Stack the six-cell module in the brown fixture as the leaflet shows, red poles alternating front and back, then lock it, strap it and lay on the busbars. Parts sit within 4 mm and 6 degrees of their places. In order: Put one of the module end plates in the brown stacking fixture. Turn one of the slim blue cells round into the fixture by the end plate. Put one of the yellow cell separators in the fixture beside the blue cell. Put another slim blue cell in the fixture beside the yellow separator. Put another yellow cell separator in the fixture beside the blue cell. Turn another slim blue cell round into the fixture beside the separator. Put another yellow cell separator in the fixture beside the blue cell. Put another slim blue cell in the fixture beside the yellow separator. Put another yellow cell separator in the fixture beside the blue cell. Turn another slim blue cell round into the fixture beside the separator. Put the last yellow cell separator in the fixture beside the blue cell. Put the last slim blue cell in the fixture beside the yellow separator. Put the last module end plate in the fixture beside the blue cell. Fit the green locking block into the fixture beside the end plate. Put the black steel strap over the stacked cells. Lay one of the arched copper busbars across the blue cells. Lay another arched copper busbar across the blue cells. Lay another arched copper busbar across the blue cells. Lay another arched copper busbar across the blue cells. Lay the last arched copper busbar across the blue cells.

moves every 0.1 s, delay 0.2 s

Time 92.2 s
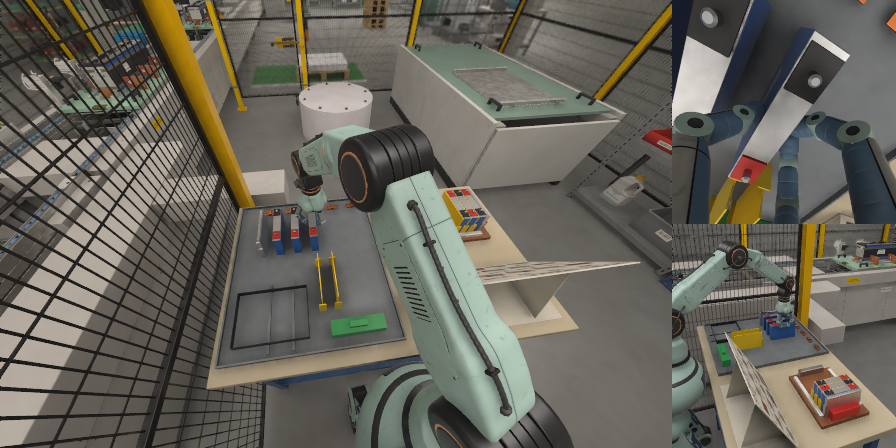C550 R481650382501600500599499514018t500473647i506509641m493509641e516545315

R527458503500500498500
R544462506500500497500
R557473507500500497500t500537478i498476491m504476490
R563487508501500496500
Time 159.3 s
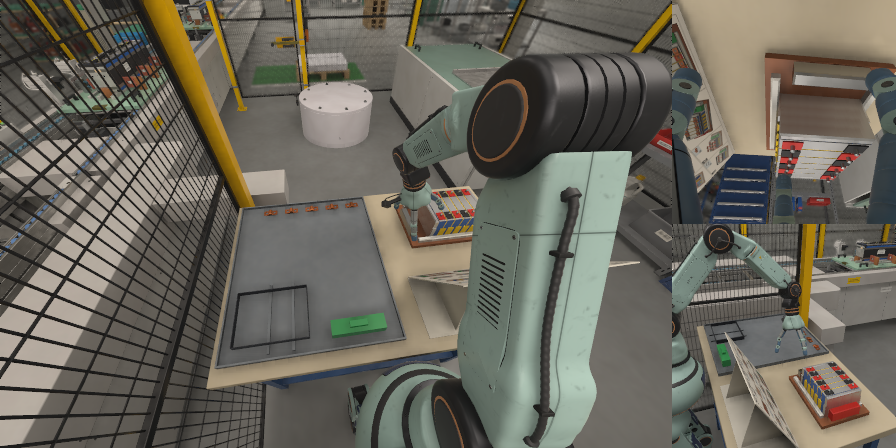C550 R564636370530595504509493599142t500418647i571541647m429541647e547520300

R473506466485447503500
R474506467486447503500
R473506466487447503500t500500501
R474506466488447504500
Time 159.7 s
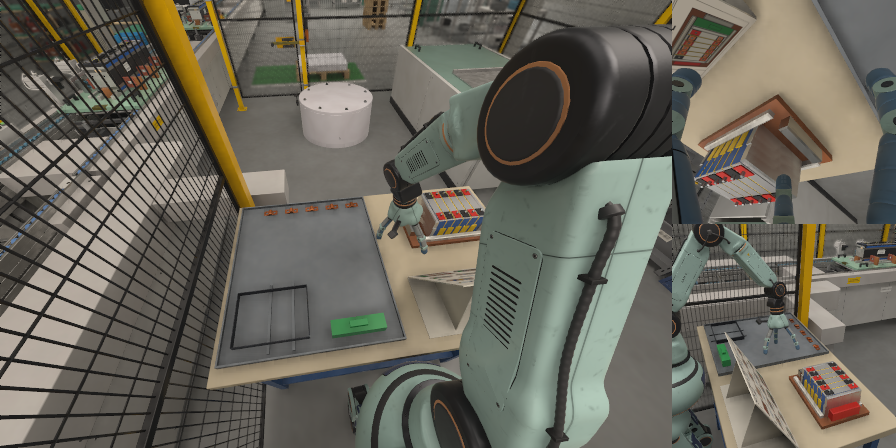C550 R553639357524597504443511581142t500418646i571541647m429541647e544517294

R474506466489447504500
R474506467490447504500
R473506466491446504500
R473507466492446504500
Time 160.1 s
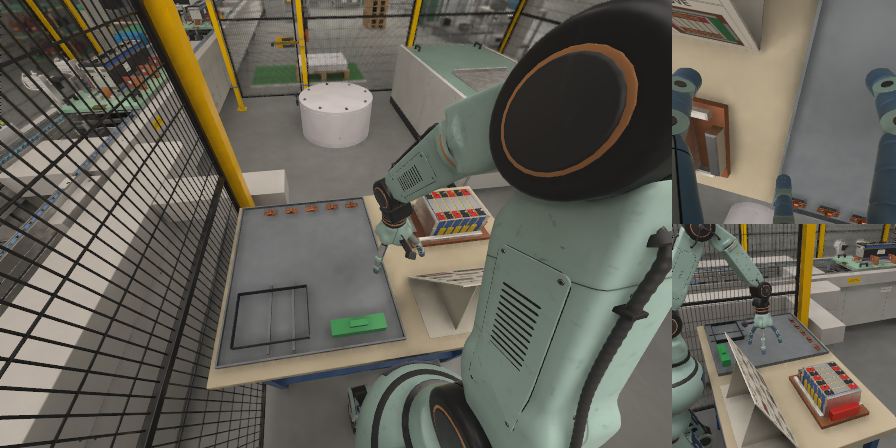C550 R540642341516599503401516502142t500418647i571541647m429541647e541512284

R474509467493446504500
R474513466494445504500
R474517466495446505500
R474521467496447505500
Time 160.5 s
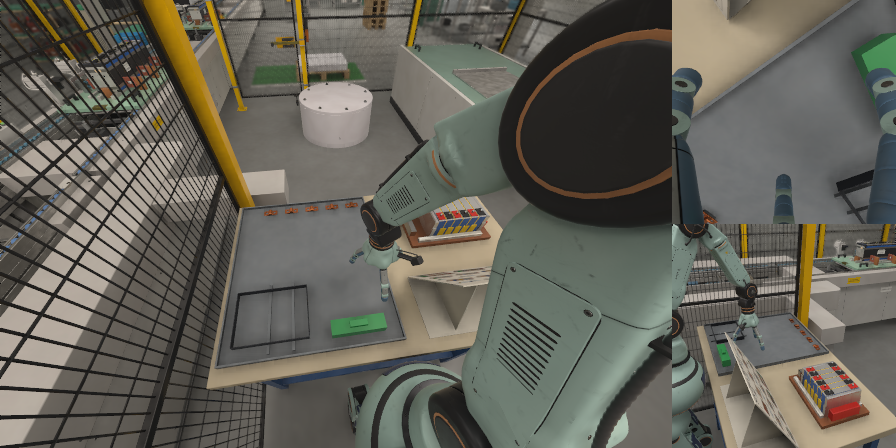C550 R528645326509600502431508428142t500418647i571541647m429541647e539511280

R476522470497451504500
R482518478498464503500
R489512486499477503500
R495506493500489502500
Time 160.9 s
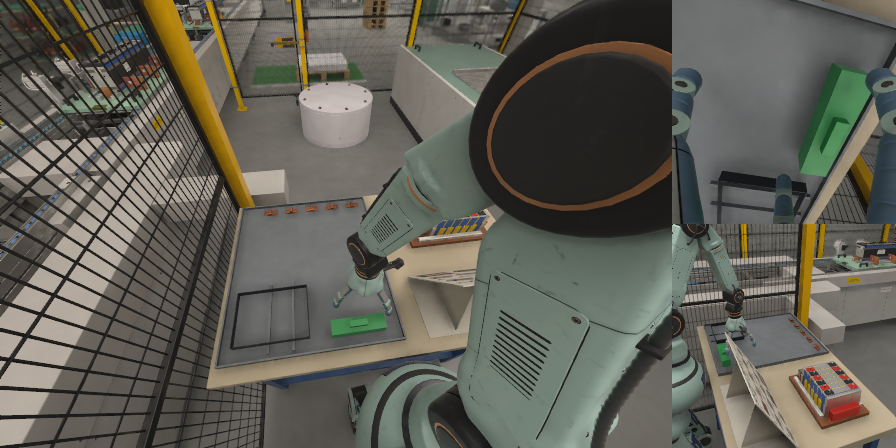C550 R517654312503600501499501400142t500418647i571541647m429541647e533512282

hold
hold
hold
hold
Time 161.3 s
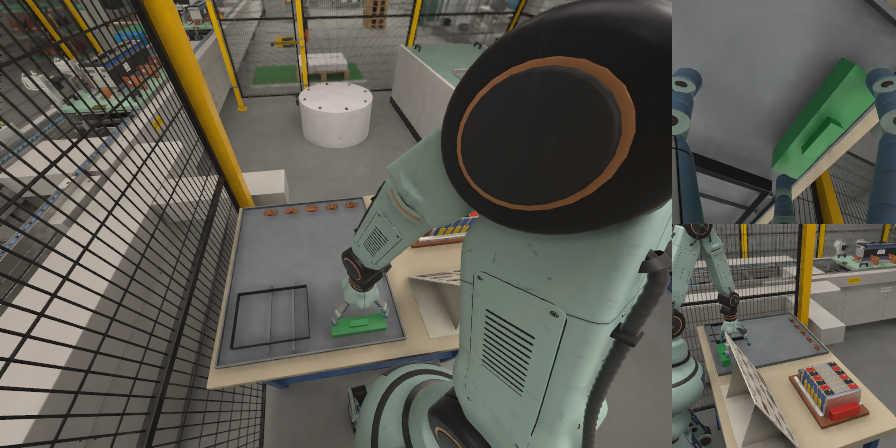C550 R515656310501600501514501401142t500418647i571541647m429541647e532513283

hold
Rt500495497i504503498m496503498
Rt500486491i513507492m488507492
Rt500478485i520512486m480512486
Rt500477483i521512484m480512484
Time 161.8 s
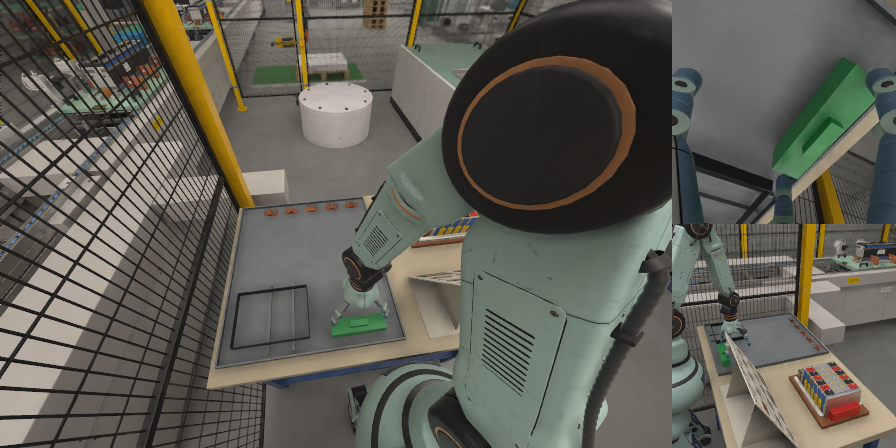C550 R515656310501600501514501401142t500416646i572542646m427542646e532513283

Rt500485488m485509488
hold
Ri503502497
Rt500500499m500500499
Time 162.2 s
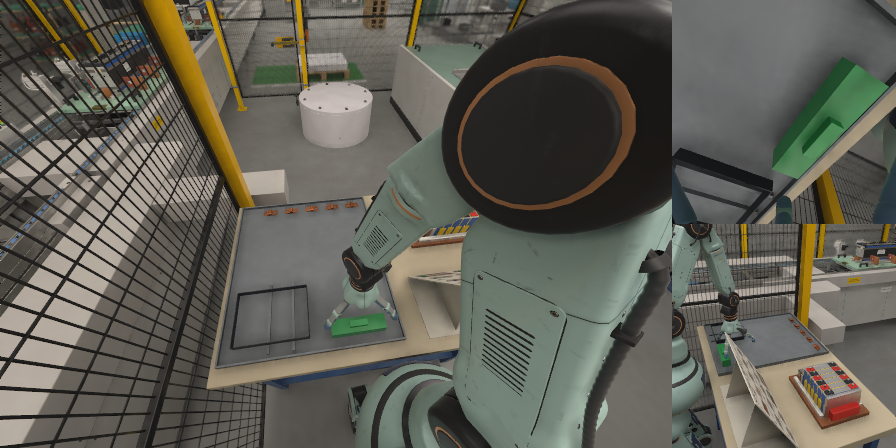C550 R515656310501600501514501401142t500391628i594554631m406555630e532513283

R500502500
R498509498499499500500
R497517497498499500500
R497521498
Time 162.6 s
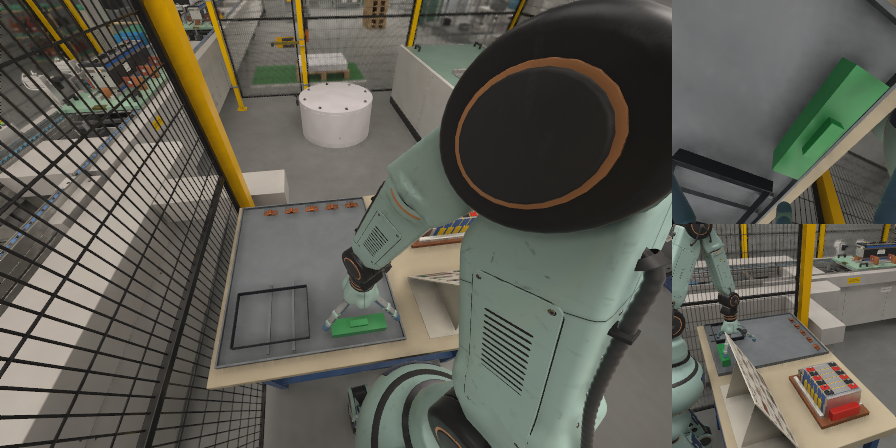C550 R514658310500600500514500401142t500391627i595555629m405555629e531514284

R499520499499500501500t500506505i494496504m506497504
R500515499t500512510i488493508m511493508
R501508500500500500500t500512510m511493508
R500503500t500512509i490494507m510494508
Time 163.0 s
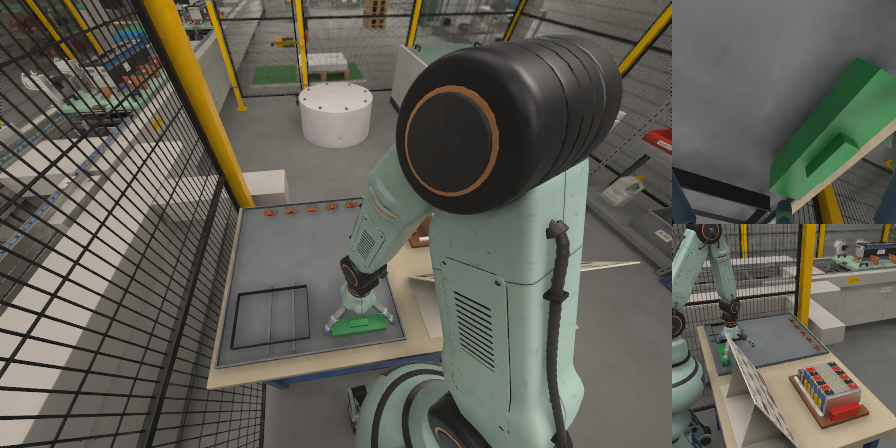C550 R514666309500600498514498401142t500394629i592553631m408553631e527518291

Rt500512508i502501499m499501499
Rt500507505i499500500m502499501
Rt500499499i494498504m507497504
Rt500500499i488494507m512494507
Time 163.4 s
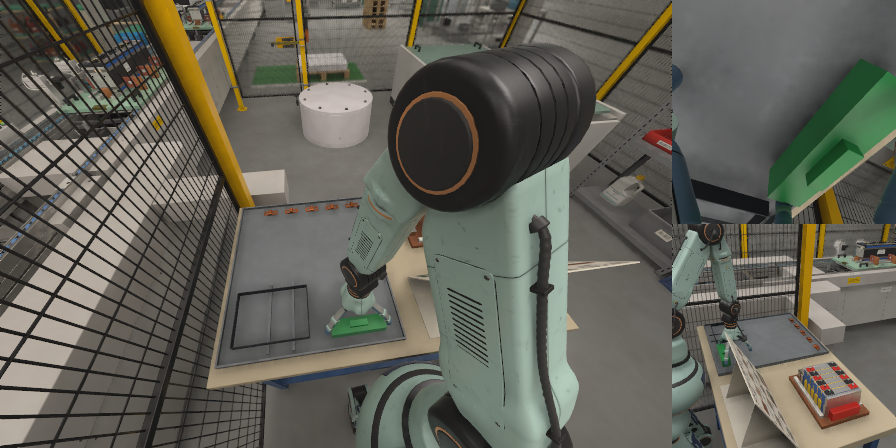C550 R514667309500600498515498401142t500411642i588550635m413550635e526520293

Rt500505501i483491509m518491509
Rm517491509
Rt500505502i484492508
R500501501
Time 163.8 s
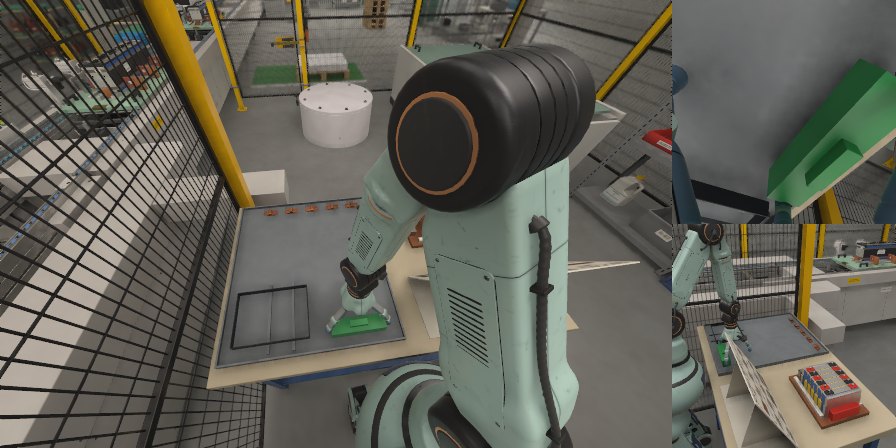C550 R514667309500600498515498401142t500413642i585546636m415546637e526520293

hold
Rt500501500
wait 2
R500499501
R500497501
R500495501m516495508
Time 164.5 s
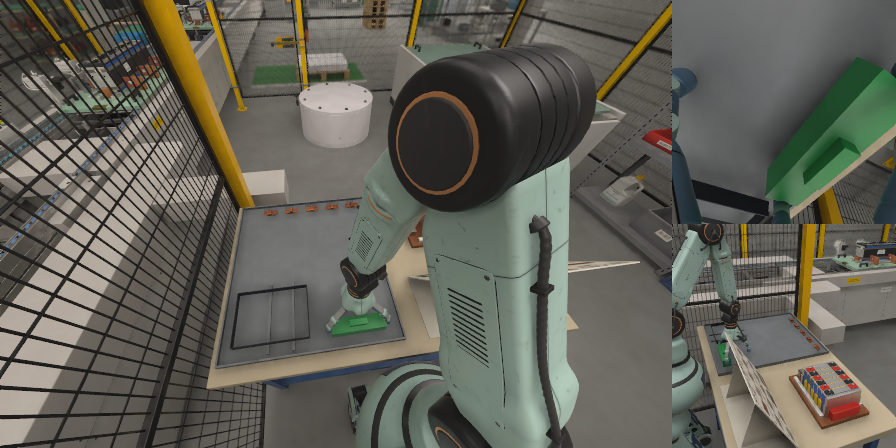C550 R514666309500600498515498401142t500416643i585544637m416544637e526519293

R500492500
R500487500
R501482502500503500500m516497507
R506474508500514500500
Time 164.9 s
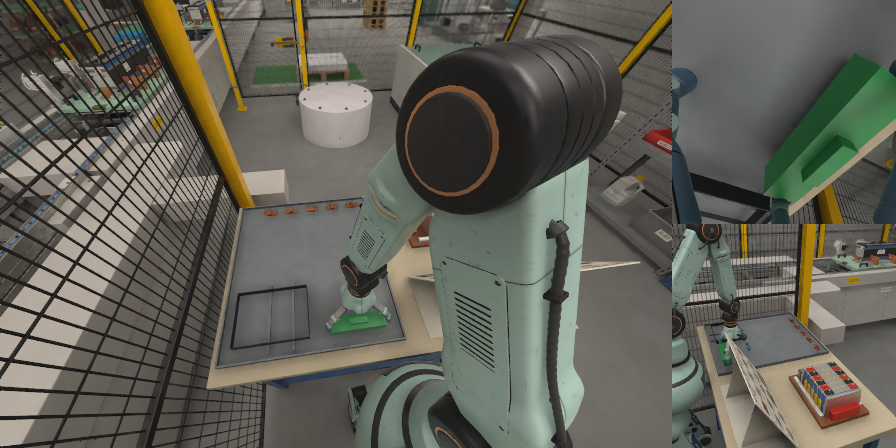C550 R514663309500600499515499401142t500416643i585543637m416542638e528517289

R511468516500527499500
R516469525499540499500
R519475531499549499500
R520484533500552499500
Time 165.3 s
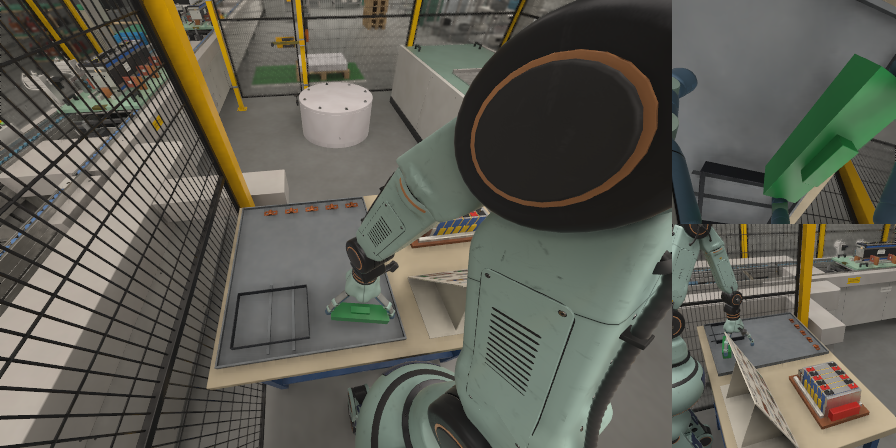C550 R518651315500600499477499403142t500416643i585543637m416542638e536511281

R520492533500553498500
R520497533500552498500
R520499533501552498500
R520500533501552499500
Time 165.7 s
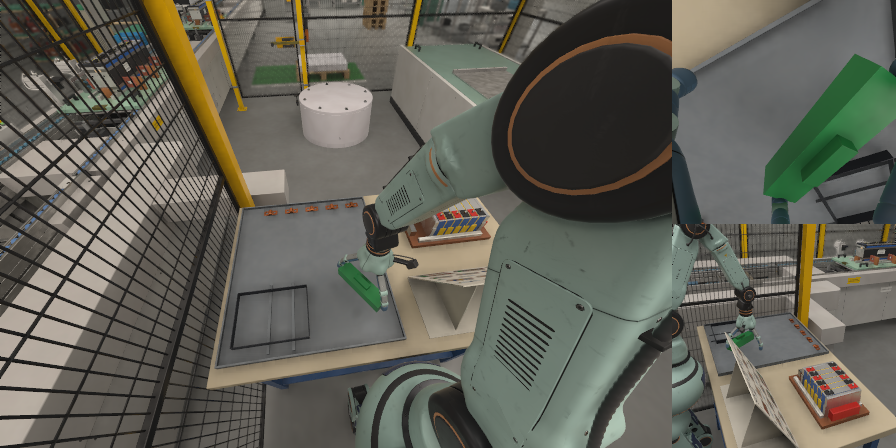C550 R527647329501600498414500448142t500416643i585543637m416542638e540512284

R520500532501551499500
R521499532501553499500
R520499532501552499500
R520499532501552499500
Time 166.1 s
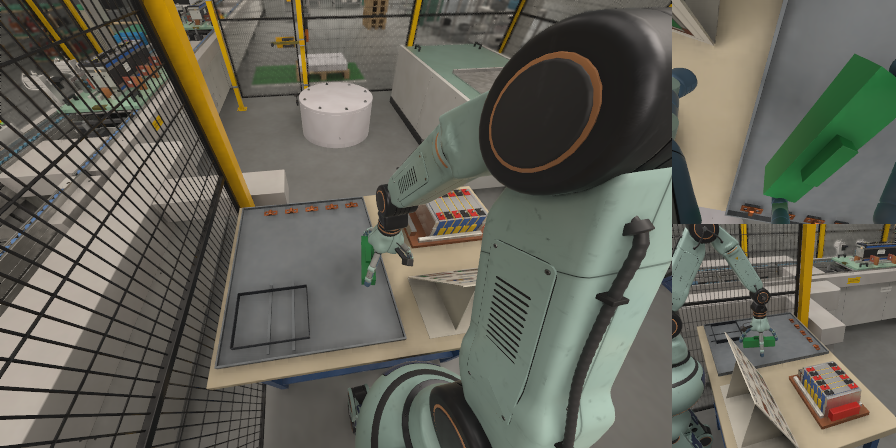C550 R536647344502600499403502525142t500416643i585543637m416542638e543516292

R520499532502552499500
R520499532502552499500
R521500533502553499500
R520500532502552499500
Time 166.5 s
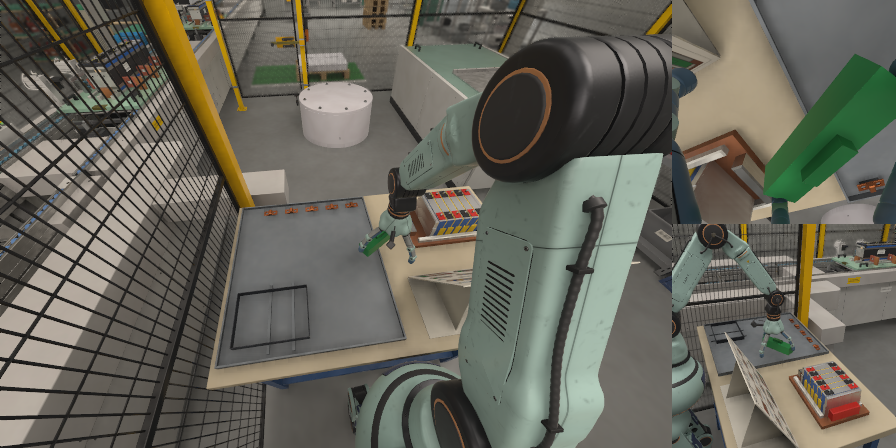C550 R545647358502600499450502587142t500416643i585543637m416542638e546520300

R520499532503553499500
R521500533503553499500
R521501532503552499500
R520504533503552499500
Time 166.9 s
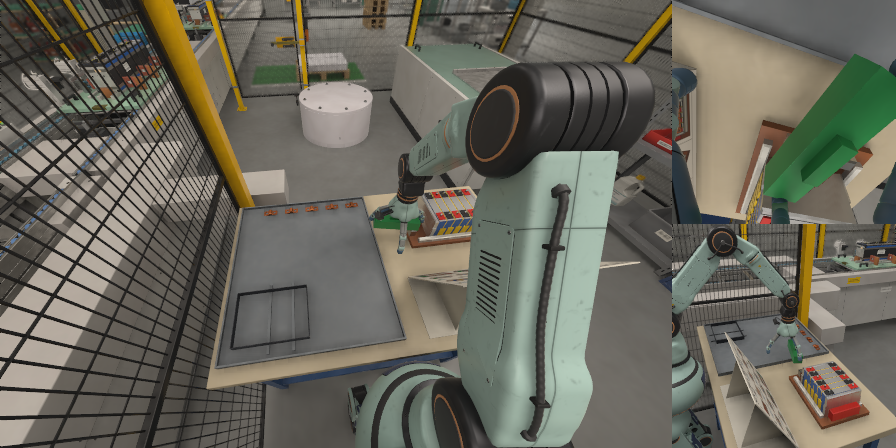C550 R553647370503600499517501598142t500416643i585543637m416542638e549525306

R520506532503552499500
R520509531503551499500
R518509529503547499500
R513507521502535500500
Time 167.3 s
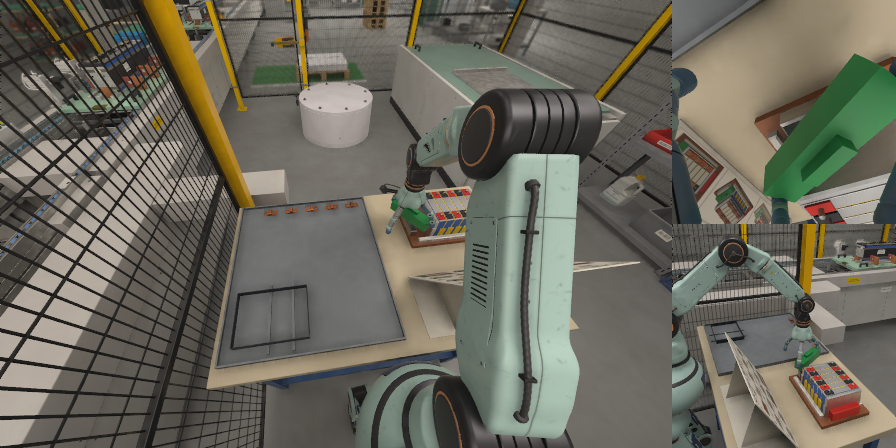C550 R563650386504600499587497549142t500416643i585543637m416542638e554536317

R508504513502522500500
R504501506502510499500
R501500502501503499500
R500499500
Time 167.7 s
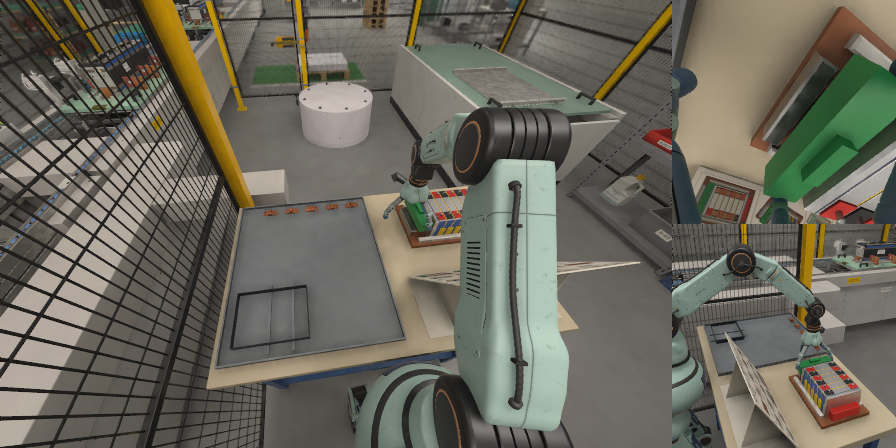C550 R567652392503600500599497514142t500416643i585543637m416542638e556541321

hold
hold
hold
R503503500500499498500
R505506500500499497500
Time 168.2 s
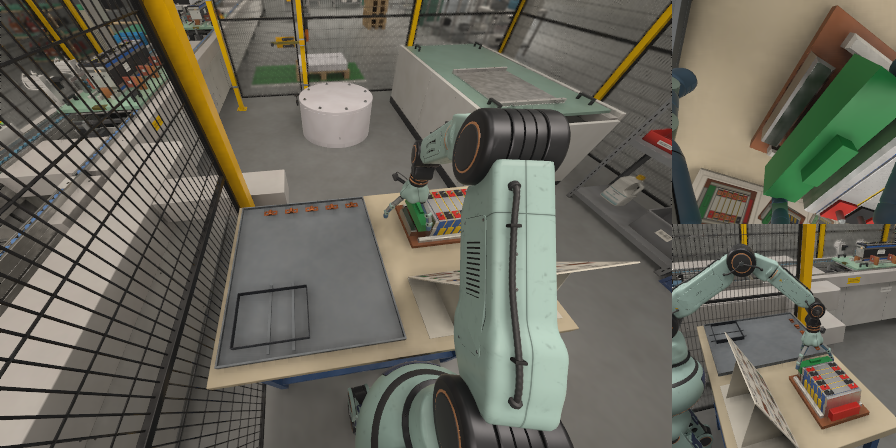C550 R567652392504600500599496514142t500416643i585543637m416542638e556541321

R504508500
R502508500
R501509500500500499500
R501509500
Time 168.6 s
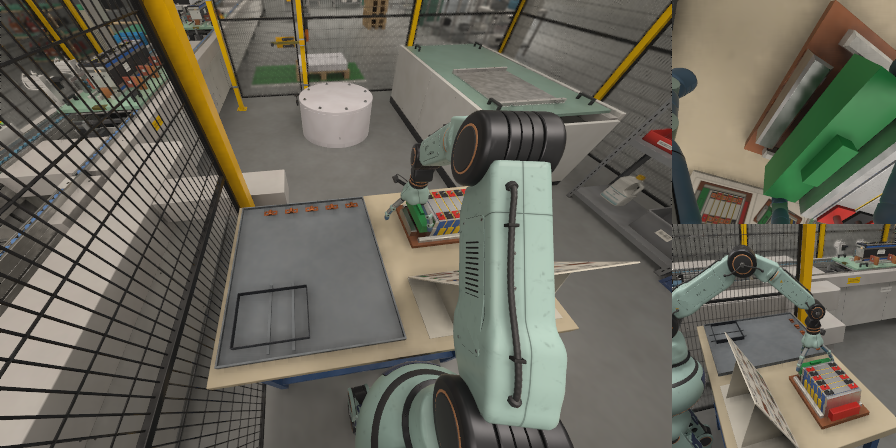C550 R569655392506600500599494515142t500416643i585543637m416542638e557543322

R500509500
R500509499
R500509499
R500508500
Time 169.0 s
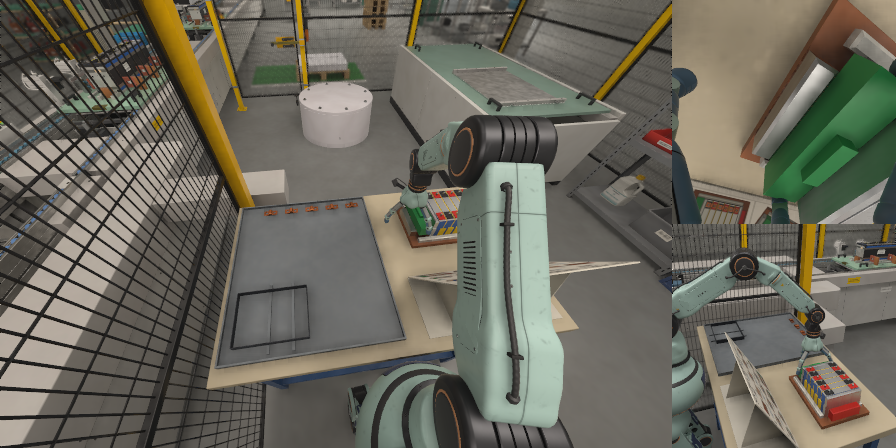C550 R569660393506600500599494515142t500416643i585543637m416542638e557545324

R499506500
R498504500i486495507m514495507
R497501499t500494497i491498505m509498504
R497500499t500485492i500506500m499504499
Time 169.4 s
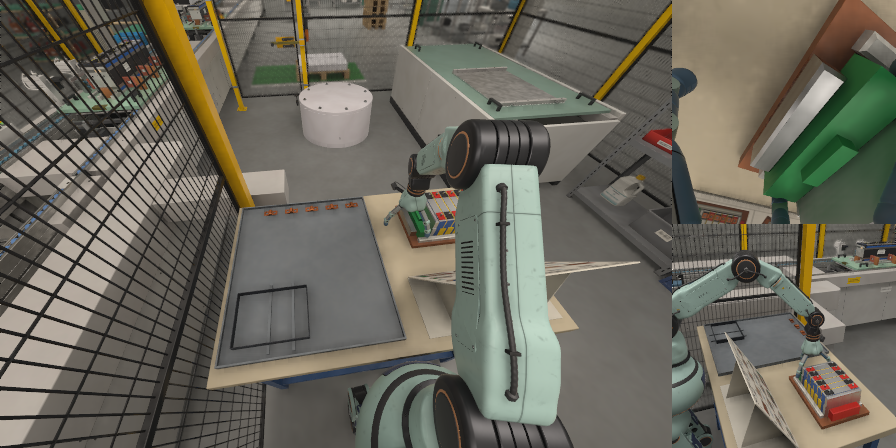C550 R569663392506600500599494515142t500416643i585543637m416542638e557547325

Rt500481488i506510495m492508494
Rt500485490i507508494m492509493
Ri505507494m493509493
Ri502503497m498505497
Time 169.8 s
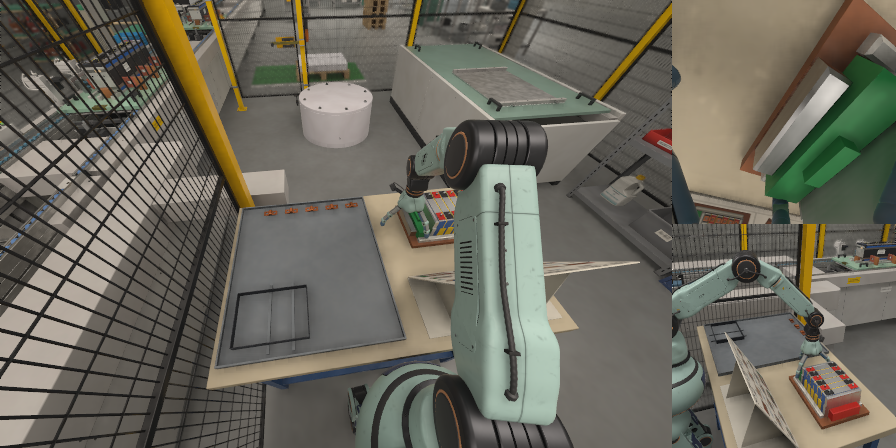C550 R568664392507600500599494515142t500403636i588548636m413545637e556547325

Ri500501500
hold
R500498500
R500492500
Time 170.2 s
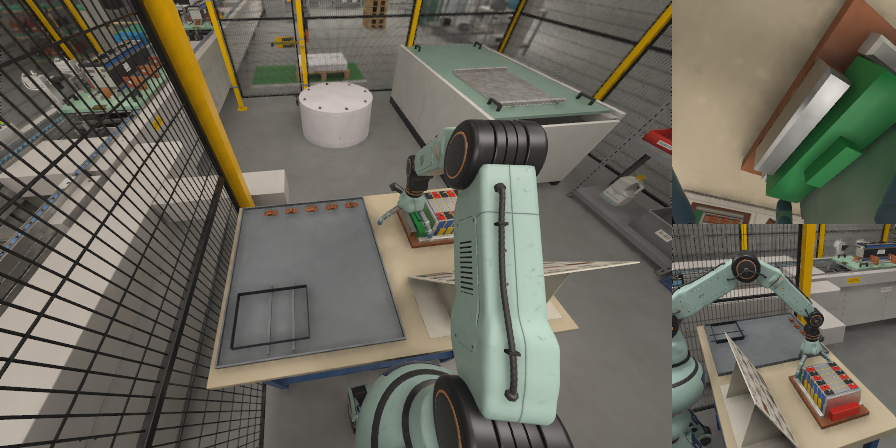C550 R568664392507600500599493515142t500395630i591553632m408553631e556547325

R500485500
R500476500
R499470500t500496497i504502497m496502497
R495474497
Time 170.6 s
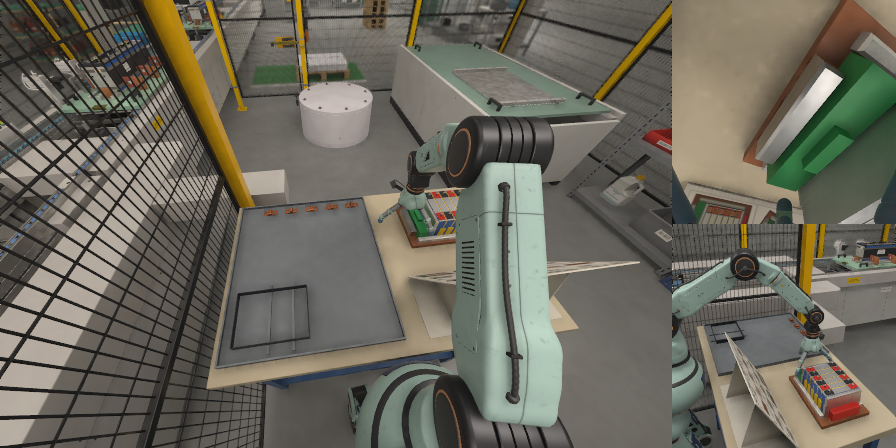C550 R568657392507600500599493515142t500395630i592553632m408553631e556543323

R489481492t500496497
R479475486i501501499
R469468478499500501500
R458468470499500502500
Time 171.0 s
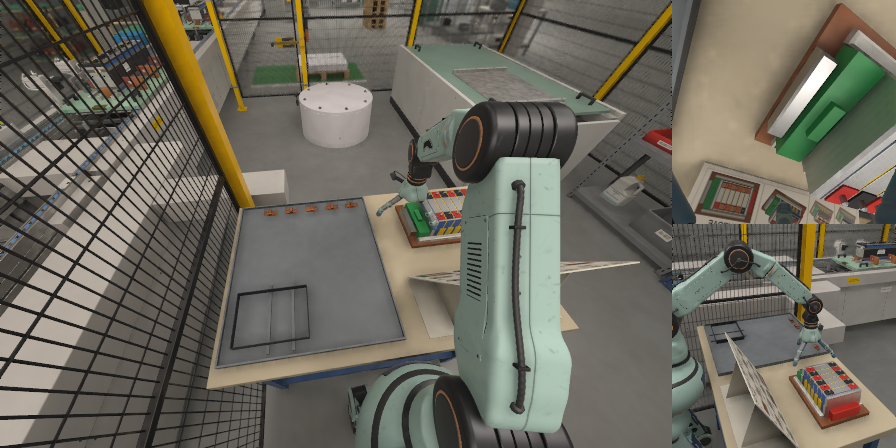C550 R563647389507600500599493515142t500391627i596555629m405555629e553536316

R452476465499500502500
R447488462499500502500
R445499461499500502500
R446504462499500502500
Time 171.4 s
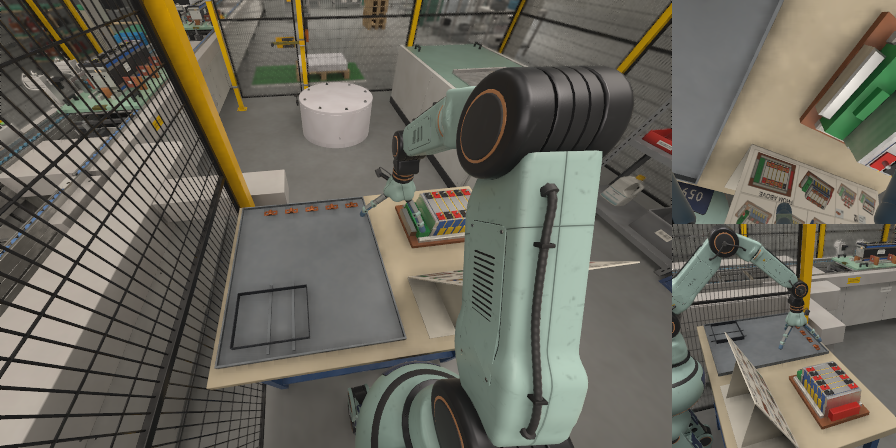C550 R543636375504600500599496515142t500391627i596555629m404555628e545524304

R445506461499500502500
R445506461499500502500
R446506461499500503500
R446506461499500503500
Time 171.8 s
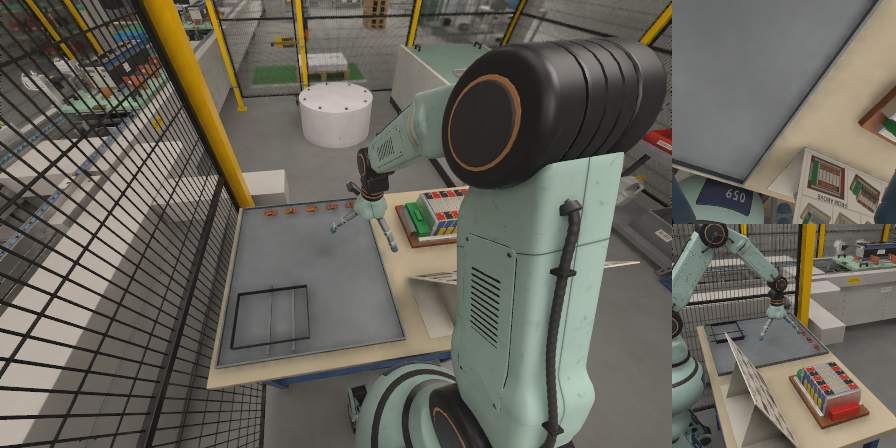C550 R522638360503600500599497515142t500391627i596555629m404555628e538520297

R446507461
R445507461499500502500
R444506461499500503500
R445506461499500503500
